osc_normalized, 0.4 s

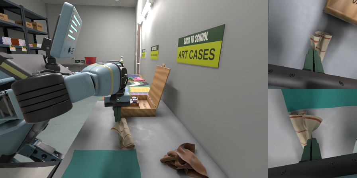R 491 -152 111, -1 8 -100, -99 -12 0, 2. L 471 -15 110, 0 -6 -100, 99 13 0, 2. Base. Camera 524 -751 398, 7 97 -23, 100 -6 2

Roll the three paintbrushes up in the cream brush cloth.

[0.252, 0.029, 0.014, -0.010, 0.071, 0.002, 0.97, 0.253, 0.034, 0.015, -0.009, 0.083, -0.001, 0.99, 0.000, 0.000, 0.000]
